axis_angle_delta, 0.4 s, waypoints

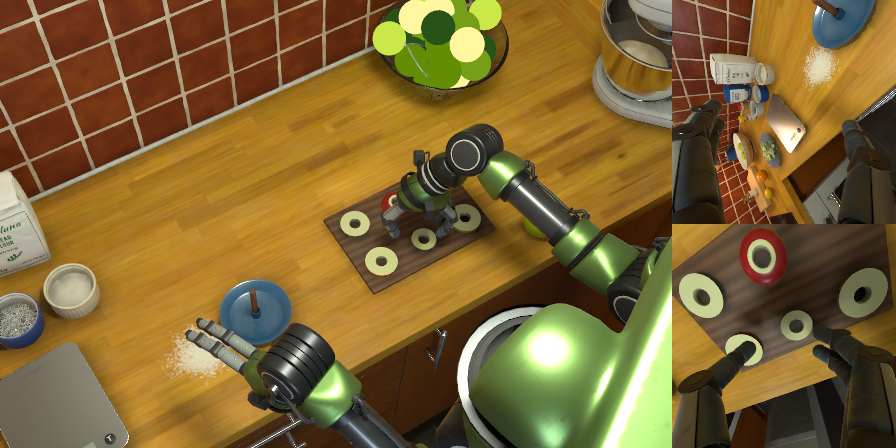R 497 -149 70, 0 1 -100, -57 -82 -1, 63, tips 0 -40 146, 12 40 147, -12 40 147. L 472 292 215, 77 14 -62, -61 -11 -78, 126, tips 0 75 145, 12 -74 147, -12 -74 147. Camera 9 536 1443, 37 -36 -85, -69 -73 1

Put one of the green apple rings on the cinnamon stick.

right position: -0.5 -1.7 -1.8; rotation: -0.94 0.33 0.09 0.1; gripper: 6.3; thumb: 0.0 0.0 0.0; index: 0.0 0.1 0.0
left position: 0.1 0.1 0.0; index: 0.0 0.0 0.0; middle: 0.0 0.0 0.0
